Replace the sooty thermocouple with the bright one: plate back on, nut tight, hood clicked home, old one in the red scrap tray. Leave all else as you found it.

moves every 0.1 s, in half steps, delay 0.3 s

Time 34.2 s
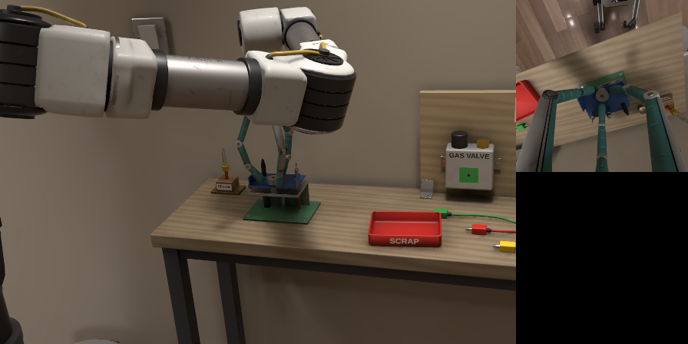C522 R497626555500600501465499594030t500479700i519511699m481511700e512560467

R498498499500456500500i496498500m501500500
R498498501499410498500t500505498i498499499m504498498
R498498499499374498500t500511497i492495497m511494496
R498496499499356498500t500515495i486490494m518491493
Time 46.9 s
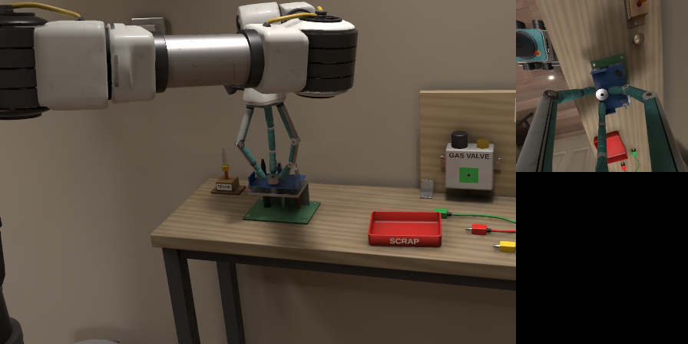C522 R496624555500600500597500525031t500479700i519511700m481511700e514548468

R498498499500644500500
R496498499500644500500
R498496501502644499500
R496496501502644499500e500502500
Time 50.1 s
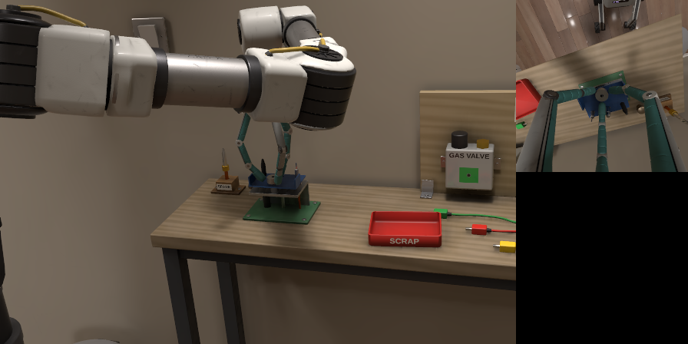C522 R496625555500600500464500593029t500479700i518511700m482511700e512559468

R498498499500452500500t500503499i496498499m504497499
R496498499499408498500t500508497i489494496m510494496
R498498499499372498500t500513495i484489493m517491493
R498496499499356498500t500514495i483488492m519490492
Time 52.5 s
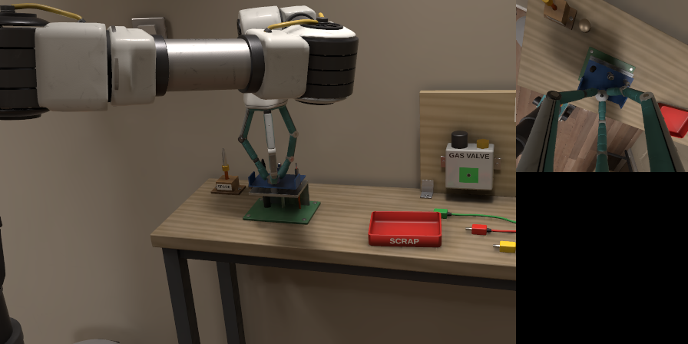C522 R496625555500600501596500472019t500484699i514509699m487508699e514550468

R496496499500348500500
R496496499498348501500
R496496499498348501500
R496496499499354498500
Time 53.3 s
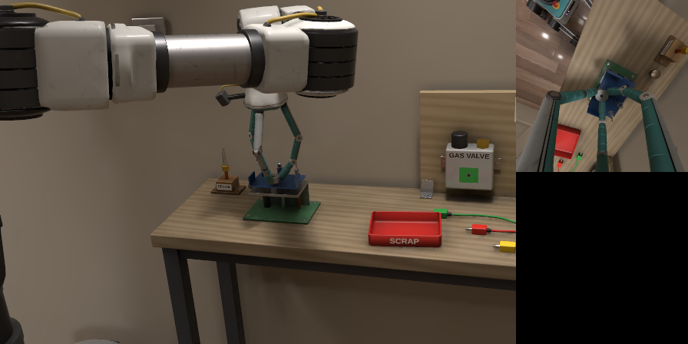C522 R496625555500600500525499597019t500484699i514508699m487508699e514548468

hold
hold
hold
R496496499500502500500t500507498i492493497m508495497
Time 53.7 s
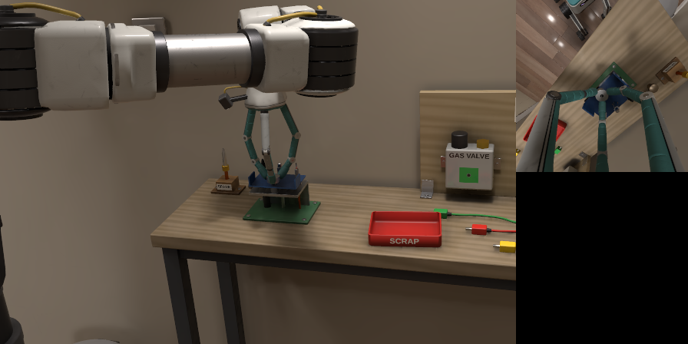C522 R497625555500600501514499599019t500484699i514508699m487508699e514548468

R496494499500506500500t500501500i499500500m500500501
R496490499500520500500t500499500i501500500m499500500e501492498
R496484499500538500500t500498500i501501500m499501500
R498486499500574500500t500498500i502501500m499500499
R498490499500610500500t500498500i502501500m498501500
R498496499500636500500t500498500i503501500m498501500
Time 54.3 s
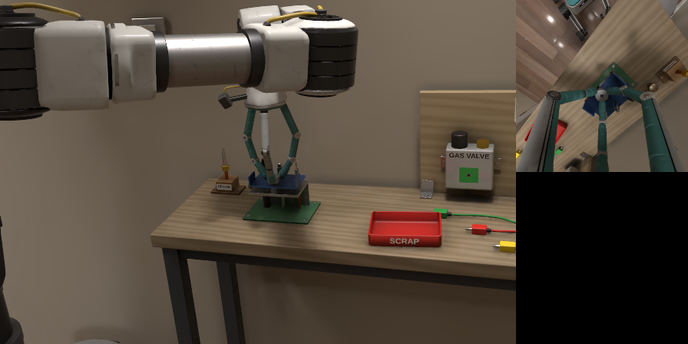C522 R496625555500600501519499598023t500482700i516509700m485510700e514547468

R498498499500646500500t500498500m497501500
R498498499500650500500
R498496499500652500500t500499500
R498496501500652500500
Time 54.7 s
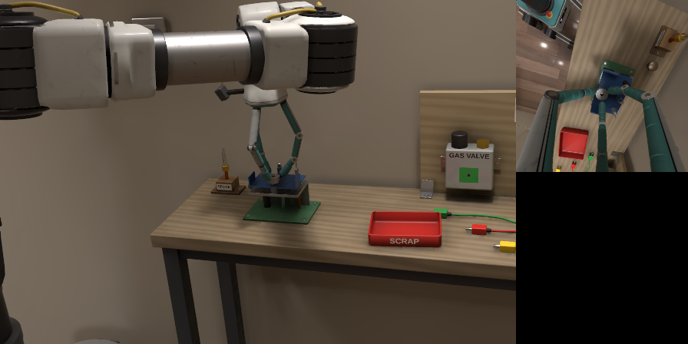C522 R496623555500600500569500572028t500480699i518510700m483511700e514547468

R498498501500652500500
R496498501500652500500
R496498499500652500500
R496498499500652500500
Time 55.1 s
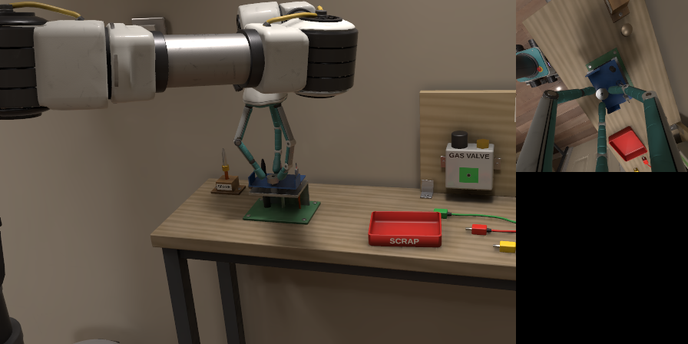C522 R497623555500600500600500499030t500478700i519510700m481511700e514548468

R496498499500652500500
R498496499502652499500
R498498501502648499500e501504496
R498506499500622500500
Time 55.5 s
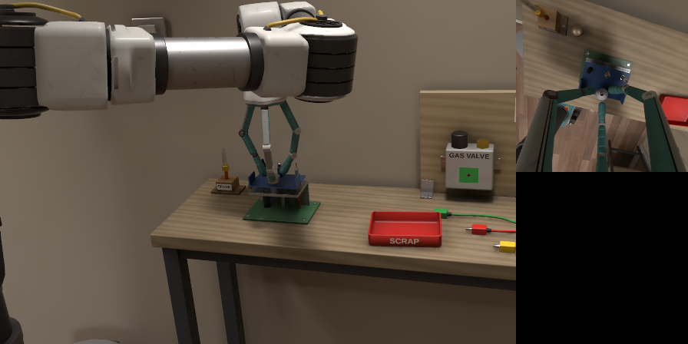C522 R496624555500600500567500426030t500478700i519510700m481511700e514550468

R498512499500590500500
R496512499500552500500
R496508499500526500500
hold
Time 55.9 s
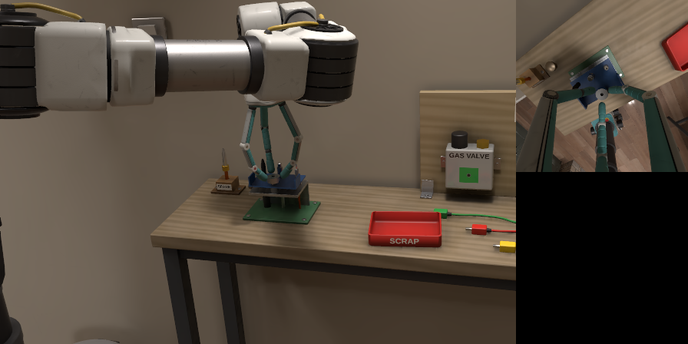C522 R496624555500600501498501400030t500478700i519510700m481511700e514551468

hold
R498498501
hold
Rt500505500i495497500m505497500
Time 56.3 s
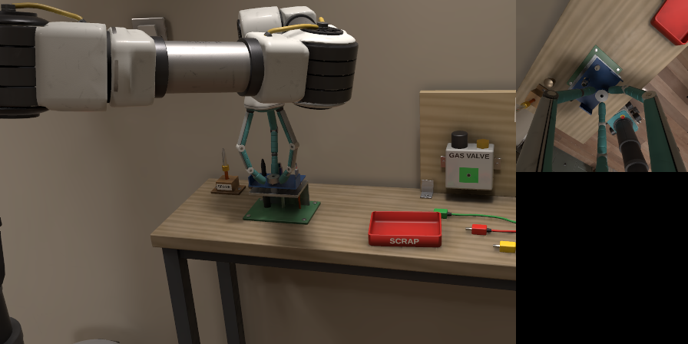C522 R496626555500600500482500402030t500478700i519510700m481511700e514552468

R498498501499502498500
Rt500505500i495497500m505497500
R498498499500500500500t500501500i498499499m501499499
R498498499500474500500t500505498i492496497m508495497
R498498499500432500500t500510496i485492494m515491494
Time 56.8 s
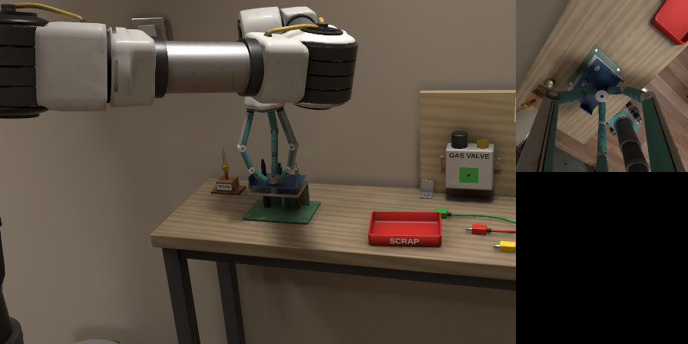C522 R496626555500600500481500402023t500482700i516509700m484509700e514552468

R498498499500392500500t500514495i482489493m519489493
R496496501500366500500m519491493
R496496499500356500500i484488493
R496496499499354498500
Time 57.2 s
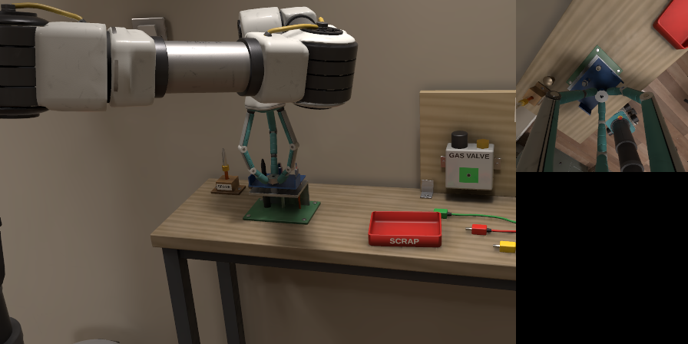C522 R497626555500600500500500400020t500484699i513509699m485508699e514551468

R498496499499354498500
R498496499500352500500
R498496499500352500500
R498496499500352500500
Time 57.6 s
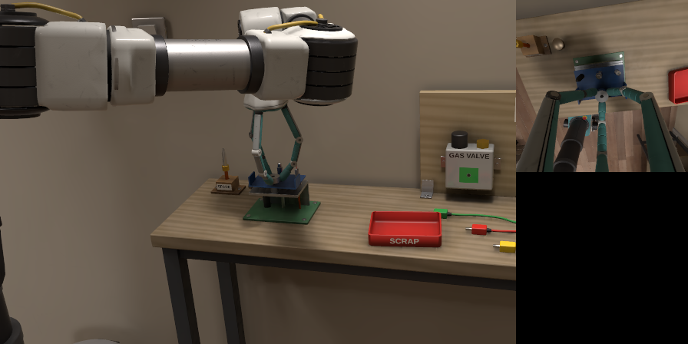C522 R497626555500600500569500427019t500484699i514508699m486508699e514550468

R498496499500352500500
R498496499500352500500
R498496499500352500500
R496498501500352500500m516489493
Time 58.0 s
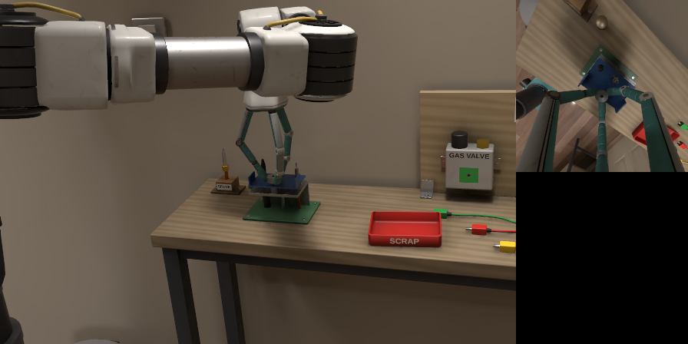C522 R497626555500600500600500499019t500484699i514508699m486508699e514549468

R498498501499352498500
R498496499499352498500
R498496499500376500500
R498496499500420500500
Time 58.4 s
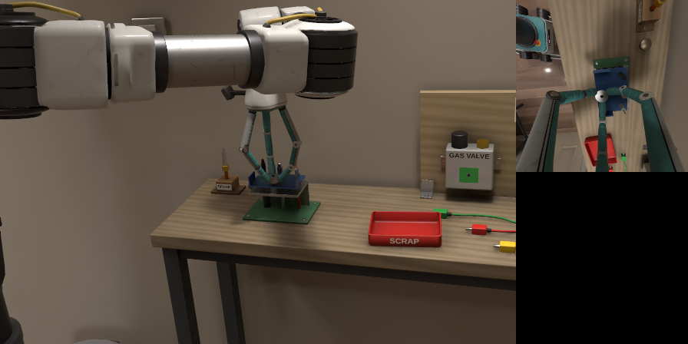C522 R497626555500600500571500571019t500484699i514508699m486508699e514548468

R498498499500460500500
hold
hold
hold
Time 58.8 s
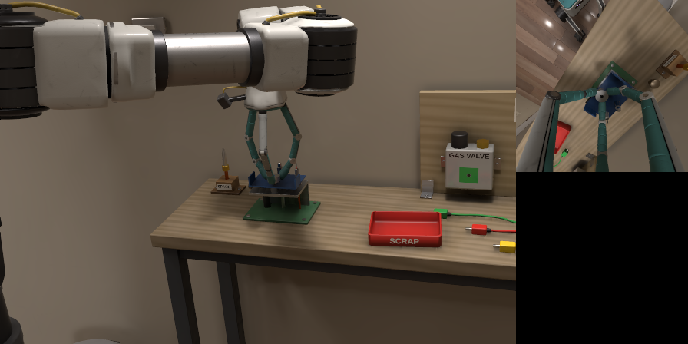C522 R497625555500600500516500599019t500484699i514508699m487508699e514547468

R498478499
R493460498500504500500
R472450497500522500500
R448456493500540500500
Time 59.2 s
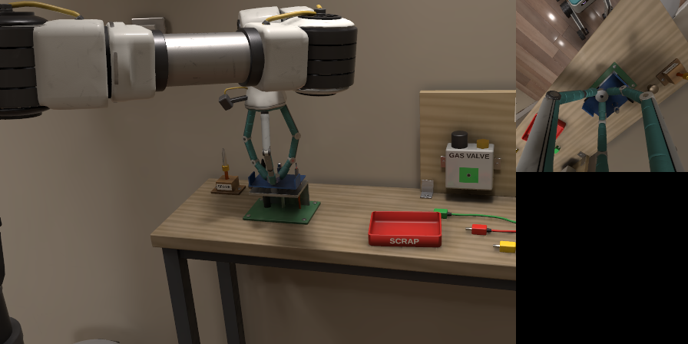C522 R497626555500600500512500599019t500484699i514508699m486508699e514547468

R428472493500558500500
R417486492500566500500e495496514
R412496489500572500500
R412502489498572501500
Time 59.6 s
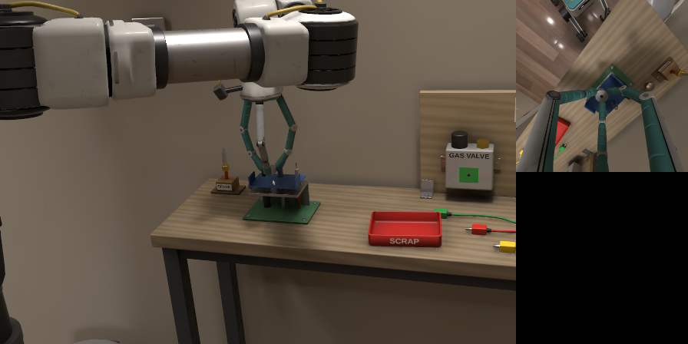C522 R492619555500600501524499597019t500484699i514508699m486508699e514545468

R418508489498574501500
R426516489498574501500
R435526491500574500500
R444534492500574500500
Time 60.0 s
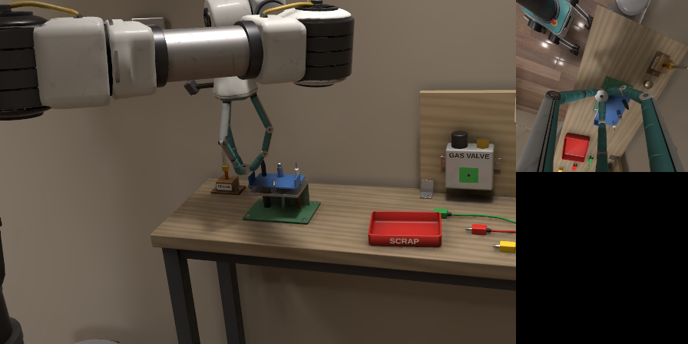C522 R479619553500600500559500581019t500484699i514508699m486508699e513545472

R453546494500574500500i484488493m516488493
R462554496500574500500
R466560497500572500500
R472564495502572499500
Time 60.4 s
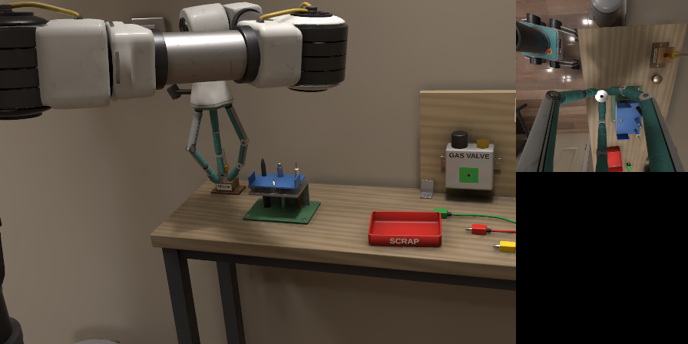C522 R470623552500600500586500551019t500484699i514508699m486508699e511549474

R476572496502562499500
R480578495502552499500
R487572497500534500500
R491558498
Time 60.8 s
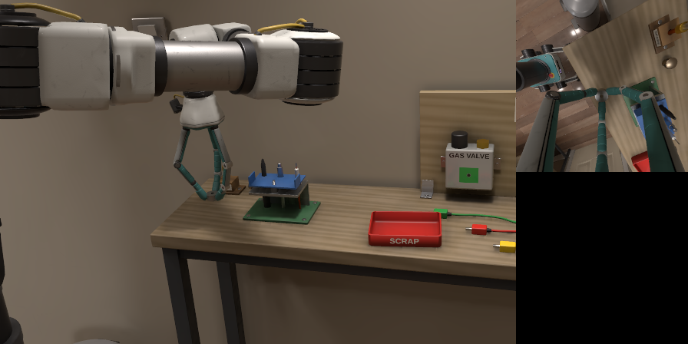C522 R465633551500600500599500515019t500484699i514507699m486508699e510555476

R496534499
hold
R498504501502500499500
R498500499
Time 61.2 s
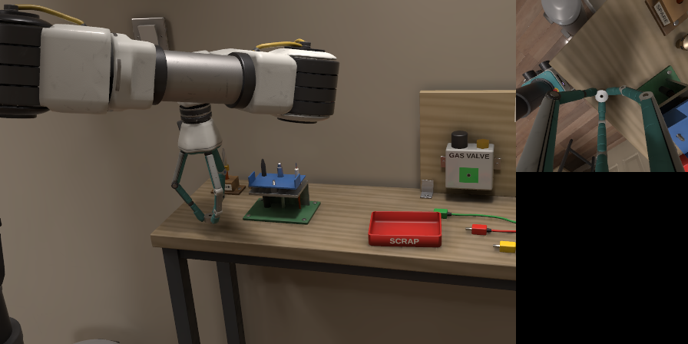C522 R463644551500600499600500496019t500484699i514507699m486508699e508560476

hold
hold
Rt500507498i492494497m508494497
R498498499500502500500t500499500i500500501m500500501
